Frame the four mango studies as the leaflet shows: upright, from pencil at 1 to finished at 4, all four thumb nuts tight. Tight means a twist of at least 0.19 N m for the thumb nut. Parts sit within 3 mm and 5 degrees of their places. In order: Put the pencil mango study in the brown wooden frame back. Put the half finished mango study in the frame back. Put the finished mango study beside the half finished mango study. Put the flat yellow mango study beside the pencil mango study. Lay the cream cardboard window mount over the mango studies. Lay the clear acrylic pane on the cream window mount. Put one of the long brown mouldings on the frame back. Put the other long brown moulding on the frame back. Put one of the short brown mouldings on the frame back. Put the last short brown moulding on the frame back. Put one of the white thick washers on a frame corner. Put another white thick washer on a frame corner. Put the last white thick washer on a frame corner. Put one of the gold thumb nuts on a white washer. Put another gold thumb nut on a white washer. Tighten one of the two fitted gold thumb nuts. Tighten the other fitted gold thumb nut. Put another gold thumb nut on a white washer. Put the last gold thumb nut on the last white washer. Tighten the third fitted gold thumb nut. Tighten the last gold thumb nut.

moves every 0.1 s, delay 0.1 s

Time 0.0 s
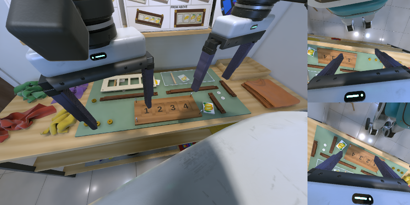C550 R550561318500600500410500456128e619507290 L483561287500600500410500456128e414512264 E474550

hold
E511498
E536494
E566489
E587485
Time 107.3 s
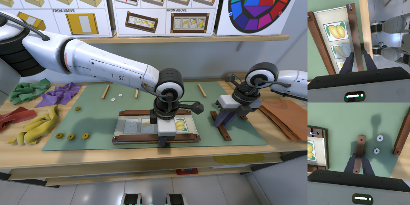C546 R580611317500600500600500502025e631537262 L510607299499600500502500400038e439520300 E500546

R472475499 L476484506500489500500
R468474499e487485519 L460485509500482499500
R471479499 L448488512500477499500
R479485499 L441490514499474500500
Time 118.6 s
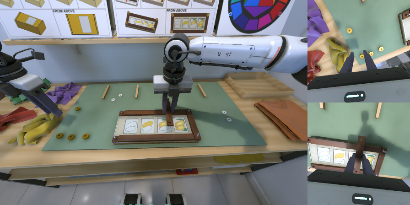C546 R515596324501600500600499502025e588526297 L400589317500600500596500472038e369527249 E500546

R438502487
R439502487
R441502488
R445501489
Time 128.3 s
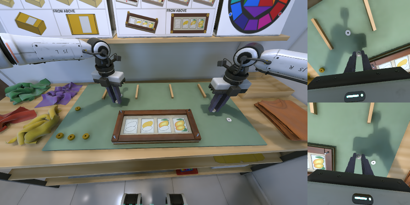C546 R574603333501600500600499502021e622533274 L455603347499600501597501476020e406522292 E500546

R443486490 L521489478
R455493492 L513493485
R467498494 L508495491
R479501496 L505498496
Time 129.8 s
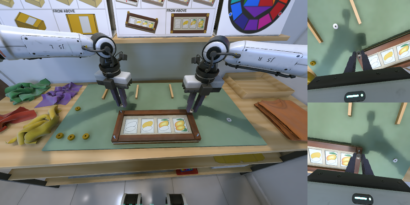C546 R547598329500600500600500502021e608529287 L464598336500600500597500476020e406517290 E500546

R499500510 L496500485
R500502507 L498502490
R500505503501500500500 L499505497
R500509500 L500509500
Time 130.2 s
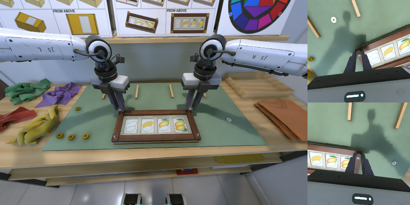C546 R546598333500600499600500502021e607529288 L463598331500600500597500476020e402516288 E500546

R500511500 L500512500
R500511500 L500512500
R500509500 L500510500
R500505500 L500506500
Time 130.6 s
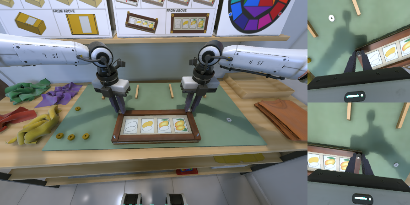C546 R546603333500600500600500502021e607531289 L462603331500600500597500476020e402518289 E500546

R500502500
hold
hold
R500501500500500500515 L500501501500500500515
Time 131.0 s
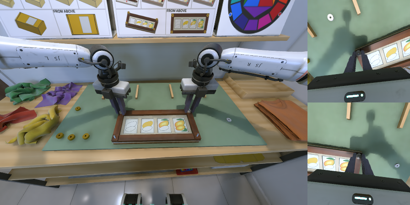C546 R546604333500600500600500502021e607532289 L462604331500600500597500476020e402519289 E500546

R500501500500500500513 L500501501500500500514
hold
hold
L500501500
hold
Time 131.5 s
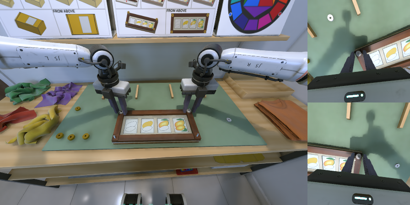C546 R546604333500600500600500502034e607532289 L462604331500600500597500476034e402519289 E500546

R500498500 L500498500
R500494500 L500494500
R503489500 L498488506501500500505e502492498
R507483499 L496482515502500500500
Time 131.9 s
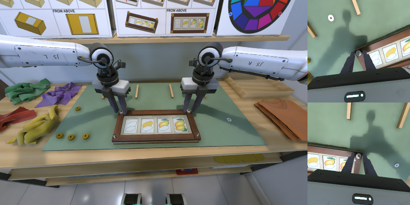C546 R546603333500600500600500502034e607531289 L462603331500600500597500476034e402519289 E500546

R520482497500500500505 L491485531503500499500
R539486494 L485494551504500499500
R555495492 L482505562506500499500
R565505490 L483512563507500499500
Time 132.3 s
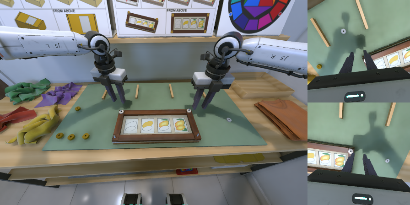C546 R559596331500600501600500502034e613529283 L458598348502600505597500476039e405518290 E500546

R566513489e534508461 L484513554506500499500
R561516490 L488511541505500499500
R552513492 L492508528
R541511494 L495505518503500500500
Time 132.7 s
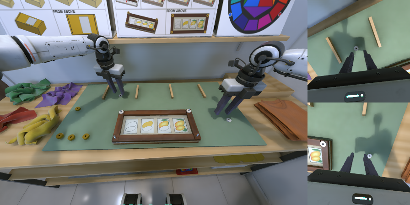C546 R586602327500600500600500502039e628533267 L451603368503599511597499477039e412525296 E500546

R528508496 L497502510
R517505497
R509502499
L500500500
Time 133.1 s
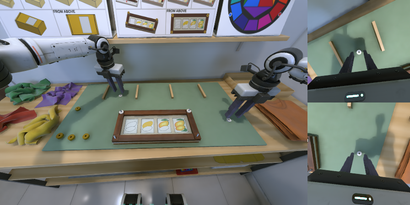C546 R597604325500600500600500502039e632536259 L450604372503599513597500476039e414528297 E500546

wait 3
R500500500
hold
hold
R500505500 L500506500
R500511500 L501511500
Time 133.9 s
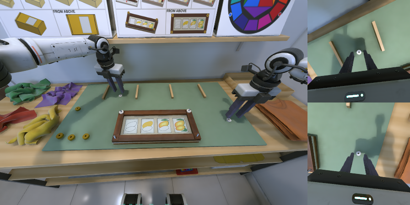C546 R597605325500600500600500502039e633536259 L450604372503599513597500477039e414527297 E500546

R499517500 L501517501
R499519500 L501518501
R500515501 L500515500
R500508500 L500508500
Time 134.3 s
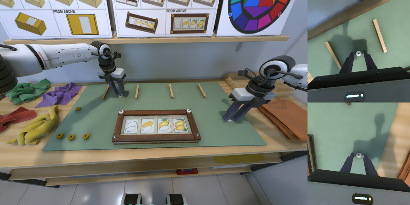C546 R597611325500600500600500502039e632538259 L451611372503599513597500477039e414531298 E500546

R500503500 L500504500
hold
hold
R500500500500500500493 L500500500500500500493
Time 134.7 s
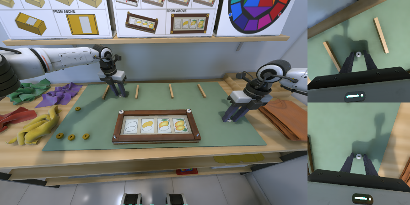C546 R597613325500600500600500502039e632538259 L451613372503599513597500477039e414532298 E500546

hold
hold
L500500500500500500493
hold
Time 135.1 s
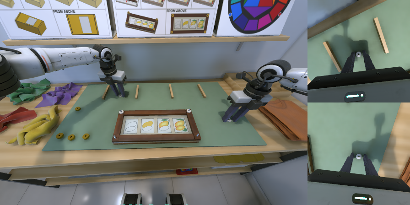C546 R597613325500600500600500502032e632538259 L451613372503599513597500477025e414532298 E500546

R500500500500500500493 L500500500500500500493
hold
R500500500500500500493 L500500500500500500493
hold
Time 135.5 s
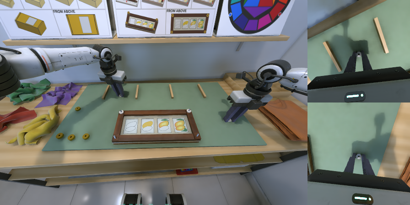C546 R597613325500600500600500502021e632538259 L451613372503599513597500477020e414532298 E500546

R500500500500500500493
hold
R500500500500500500493
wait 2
R497496498 L500496497
R491491494 L501491491
R477486486 L505484476
R463483479 L509479461e476475483
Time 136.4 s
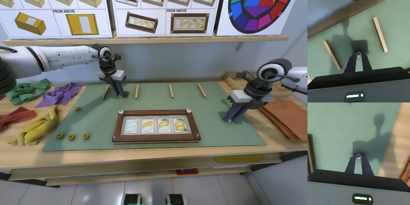C546 R595611324500600500600500502021e632538259 L451611370503599514597500477020e412530297 E500546

R453482473e495490508 L510476451
R448482469 L511477446
R446483467 L512479444
R446483468 L512482444
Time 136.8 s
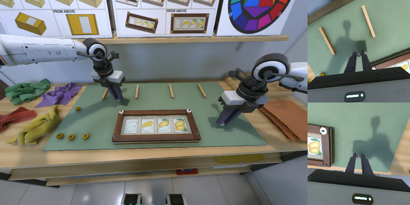C546 R576604313501600501600499502021e631534262 L455601351503599515597500476020e401520289 E500546

R450487471 L512488443
R457492475e482488523 L512495442e488489484
R467497480 L512501444e491491487
R476500485 L511504449e494494492
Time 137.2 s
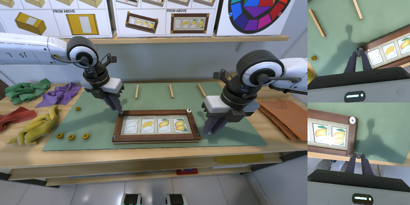C546 R555598301501600501600499502021e624530271 L460596326503599515597500476020e394514280 E500546

R484501491499500501500 L509504459e497496495
R490501495 L507503470e498497497
L505502481e500498499
L503501489
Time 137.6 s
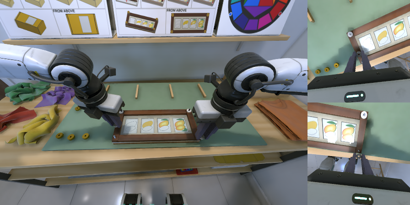C546 R548598296500600500600500502021e620528276 L464597308503599514597500477020e392511278 E500546

R500501500
hold
R500500500 L500500500
hold
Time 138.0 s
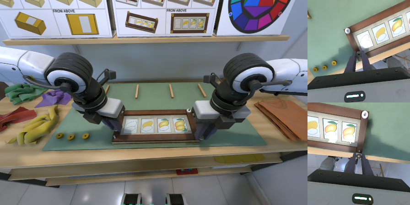C546 R547598296500600500600500502021e620528276 L465598305503599513597500477020e393511278 E500546

hold
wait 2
R500500504 L499500494
R500500508 L498500487
R499500510 L497500484
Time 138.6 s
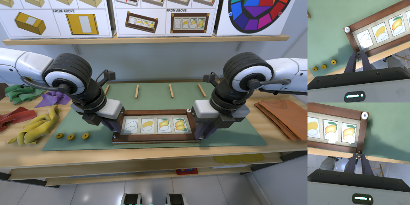C546 R547598297500600500600500502021e619528277 L464598304503599513597500477020e392511277 E500546

R499500509 L497500486
R500503505 L498502491
R501506502 L499505497
R500508501 L500509500
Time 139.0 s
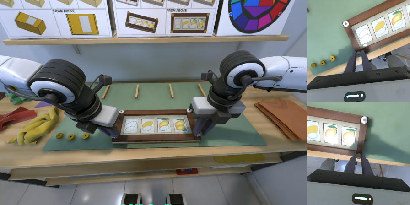C546 R547599300500600499600500502021e619528278 L463598299503599514597500476020e390511275 E500546

R500510500 L500511500
R500511500 L500512500
R500510500 L500510499
R500506499 L500506500
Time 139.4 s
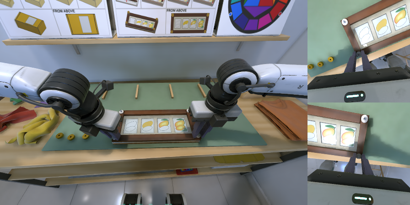C546 R547603300500600500600500502021e619530278 L463603299503599513597500477020e391513277 E500546

R500502500 L500502500
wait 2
R500501500500500500514 L500500500500500500514
R500501500500500500513
hold
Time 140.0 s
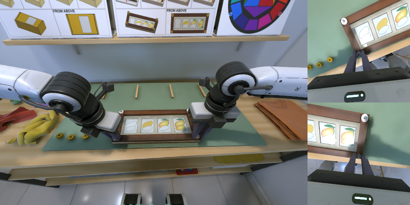C546 R547604300500600500600500502021e619531278 L463604299503599513597500476020e391514278 E500546

hold
hold
hold
R500500500
R500496500 L500496500
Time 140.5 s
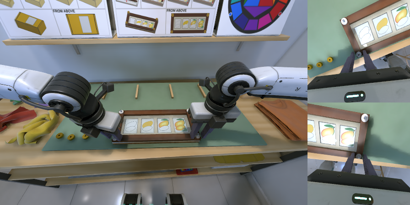C546 R547604300500600500600500502034e619531278 L463604299503599513597500476034e391514277 E500546

R502491501 L499491500500501500500
R510485504500498500500 L493486501501503500500
R522481508500496500500 L482483502501507500509e480499477
R539482514500494500500 L463486503502514499500e463513458
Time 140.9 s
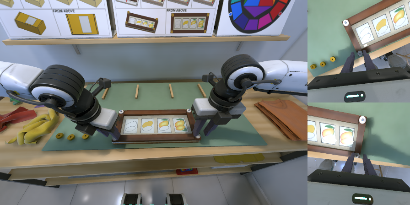C546 R550599301500600500600500504034e620530277 L461599299504599514596500473034e389513275 E500546

R554485518500492500500 L447494504503520499500e450531441
R562488521500490500500 L439503504503523498500e454544432
R563489522500490499500 L438510504503524499500
R561490522500490499500 L441512504503523499500
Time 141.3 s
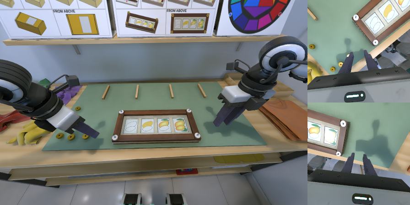C546 R574593309499600500599501517034e630531263 L439598301512598516584499446043e370525252 E500546

R556491520500491499500 L446513504502521499500
R546494516500493499500 L456510503501516500500
R535496513501494499500 L468507502501512501500
R523497509501496499500 L479505501501508500500
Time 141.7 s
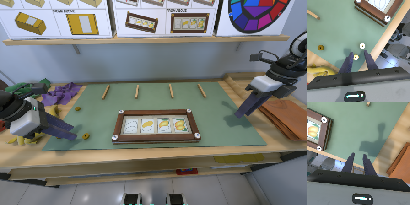C546 R596590317499600499596501529034e634534254 L418602302519597515566499425043e364542230 E500546

R513498505500498499500 L487504501500504500500
R505499502 L494502501500502501500
hold
R500500500
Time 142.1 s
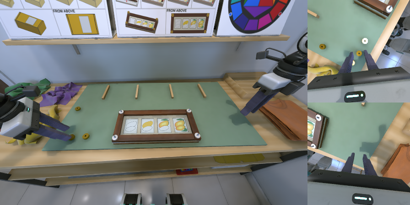C546 R601589319500600499595501531034e635534253 L413603302520597514560500420043e364544227 E500546

hold
hold
L500506500
L500512499500499500500
L499516499
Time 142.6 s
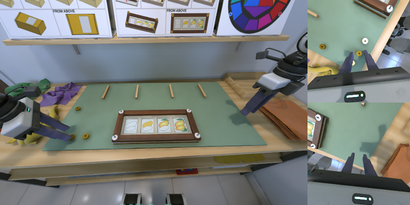C546 R601589319500600500595500531034e635534253 L413604302519597515561500420043e364544227 E500546

L499516499
L500513500
L500508500
L500504500
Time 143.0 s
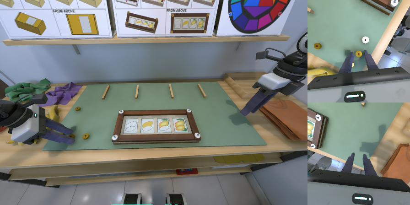C546 R601589319500600500595500531034e635534253 L413611302519597515561500421043e364544226 E500546

hold
hold
L500500500500500500493
hold
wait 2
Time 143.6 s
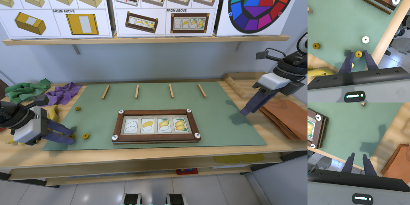C546 R601589319500600500595500531034e635534253 L413612302519597515561500421043e364545226 E500546

L500500500500500500493
hold
L500500500500500500493
hold
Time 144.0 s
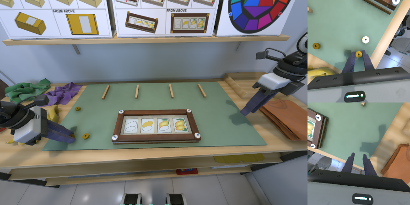C546 R601589319500600500595500531034e635534253 L413612302519597515561500421029e364545226 E500546

L500500500500500500493
hold
L500500500500500500493
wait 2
L506495500
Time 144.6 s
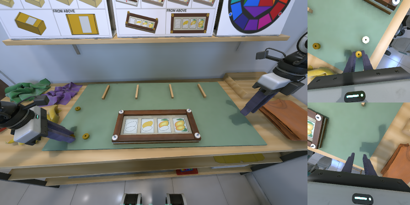C546 R601589319500600500595500531034e635534253 L413612302519597515561500421023e364545226 E500546

L515488499
L536481499500501500500
L555476499
L565475498500502500500
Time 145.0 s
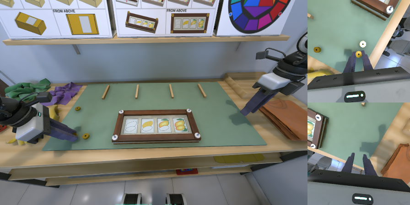C546 R601589319500600500595500531034e635534253 L421607302519597515561500421023e365542231 E500546

L568476497500502499500
L568480497500502499500e524459557
L569485497500502499500e534458559
L570491498500502499500e543463559
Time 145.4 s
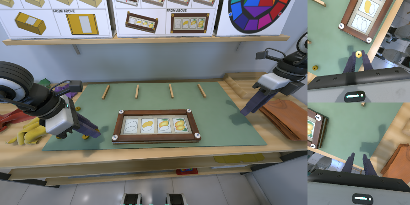C546 R601589319500600500595500531034e635534253 L449597301518597514559501419023e372526255 E500546

L571497497500502498500e553470557
L571500498500502498500e560476552
L571501498500502498500e564482545
L571501498500502498500e568488538
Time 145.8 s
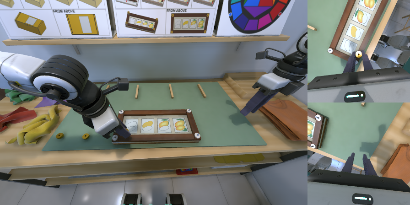C546 R601589319500600500595500531034e635534253 L479595299519597514557501418023e395511280 E500546

L572501498e570492531
L571501498501502499500e570496524
L569501499501502499500e567501516
Re500497499 L565501499500502499500e562505510
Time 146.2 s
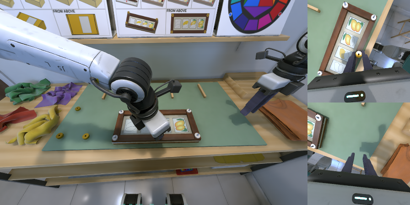C546 R601589319500600500595500531034e635534253 L510596298519597513554500416023e426507294 E500546

L560501499e556506505
L550500500501501498500
L539500500501501498500
L525500501
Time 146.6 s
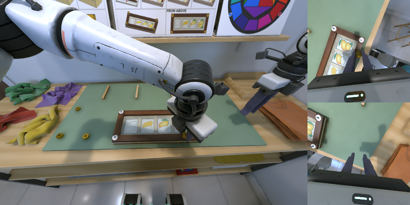C546 R600589319500600500595500531034e635533253 L535597297520597512553500415023e450510296 E500546

L514500502
hold
hold
L500499500
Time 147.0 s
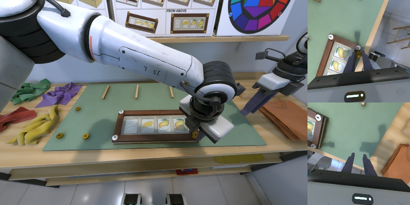C546 R601589319500600500595500531034e635533253 L542597297521597512552500415023e457511296 E500546

hold
hold
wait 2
L505500504
L510500507
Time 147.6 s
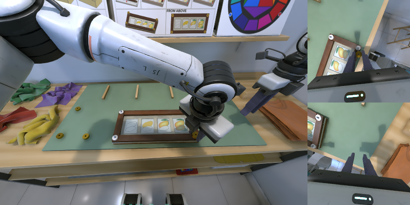C546 R601589319500600500595500531034e635533253 L543597297521597513552500415023e456511296 E500546

L512500507
L511500507
L507502504
L502504502
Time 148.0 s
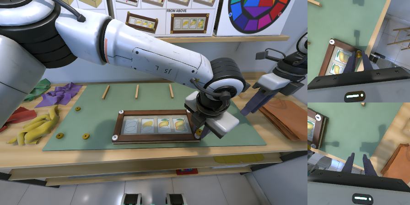C546 R601589319500600500595500531034e635533253 L547597300521597512552500415023e460513296 E500546

L500506500
L500507500
L500508500
L500508500
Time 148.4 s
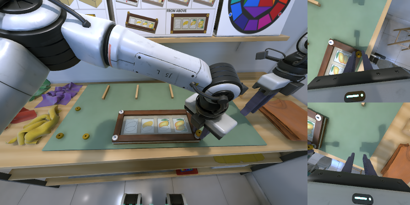C546 R601589319500600500595500531034e635533253 L548600300521597513552500415023e461514296 E500546

hold
hold
hold
L500501500500500500514
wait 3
